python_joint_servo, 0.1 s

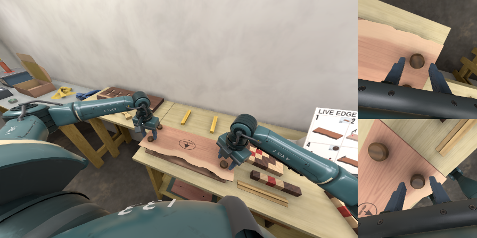R joints 62 23 -73 101 -115 99 109, 422 -53 113, 1 0 -100, -61 -79 -1, 50. L joints 62 65 -73 107 -104 85 -134, 422 319 113, 0 0 -100, -8 100 0, 50. Torso joints 481. Base. Camera 108 32 577, 70 28 -66, 38 -93 0
right.servo_j([1.078, 0.397, -1.281, 1.755, -2.011, 1.723, 1.908])
right.gripper.move(0.050)
left.servo_j([1.078, 1.133, -1.274, 1.875, -1.813, 1.481, -2.336])
left.gripper.move(0.050)
torso.move(0.481)
base.move(0.000, 0.000, 0.000)

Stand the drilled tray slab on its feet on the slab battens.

right.servo_j([1.111, 0.478, -1.257, 1.856, -2.000, 1.716, 1.812])
left.servo_j([1.083, 1.196, -1.229, 1.954, -1.763, 1.468, -2.203])
